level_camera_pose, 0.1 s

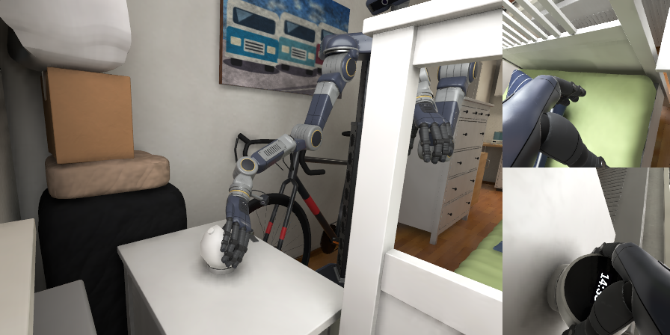R -61 340 623, -54 81 -24, 46 5 -88, 96, tips 14 -7 124, 21 111 120, 4 110 124, -12 110 120, -28 105 102. L 447 81 690, 0 100 0, 12 0 99, 96, tips 15 12 123, 21 -106 124, 4 -106 125, -13 -107 122, -28 -104 102. Camera 1043, 1 19 98, 100 -4 0
R485585406446581476546505412096t500500500i500500500m500500500r500500500l500500500 L612520422500600500512500599096t500500500i500500500m500500500r500500500l500500500

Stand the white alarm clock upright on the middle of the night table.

R485585406446581477546506412096t500499500i500501500m500501499r500501500l500501499
